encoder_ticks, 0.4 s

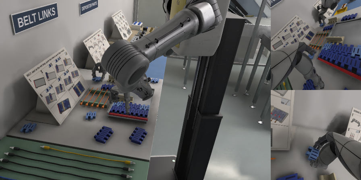R joints -10 32 -21 105 -10 -55 84, 500 -389 32, 23 19 -95, 74 -67 5, 45, tips 14 20 134, 26 81 135, 7 81 135, -11 47 60. L joints 64 51 -126 130 -17 -49 95, 369 94 116, 0 1 -100, -63 78 0, 104, tips 9 10 133, 26 -112 135, 6 -113 136, -11 -44 71. Torso joints 940. Base. Camera 429 1035 729, -12 -87 -48, -99 10 6
1934,2415,1805,3241,1938,1423,3003,45,14,20,134,26,81,135,7,81,135,-11,47,60,2780,2630,610,3523,1857,1493,3132,104,9,10,133,26,-112,135,6,-113,136,-11,-44,71,940,0,0,2048

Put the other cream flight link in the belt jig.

1920,2401,1799,3231,1920,1447,3007,31,14,31,132,25,76,134,7,76,134,-11,47,60,2780,2630,610,3523,1857,1493,3132,103,9,10,133,26,-112,135,6,-113,136,-11,-44,71,940,0,0,2048
